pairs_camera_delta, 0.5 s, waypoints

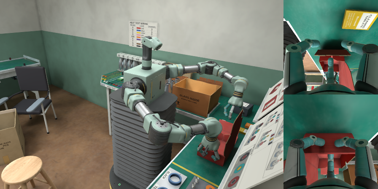R 383 335 1101, 17 76 63, -39 -53 75, 28, tips 0 -26 133, 17 10 133, -18 10 133. L 620 159 1354, -19 96 20, 97 21 -8, 63, tips 0 39 141, 35 -20 142, -34 -20 141. Base. Camera 801, 1 -91 -41

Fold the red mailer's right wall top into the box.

R: position x=+0 y=+0 z=+0 grip=-26 thumb thumb_x=+0 thumb_y=+9 thumb_z=+0 index index_x=-9 index_y=-5 index_z=+0 middle middle_x=+3 middle_y=-2 middle_z=-1 | L: position x=+10 y=+43 z=+34 rotation rx=-3.1 ry=-0.8 rz=+1.8 thumb thumb_x=+0 thumb_y=+0 thumb_z=+0 index index_x=+0 index_y=+0 index_z=+0 middle middle_x=-1 middle_y=+0 middle_z=+0 | base forward=+0 left=+0 turn_left=+0.0
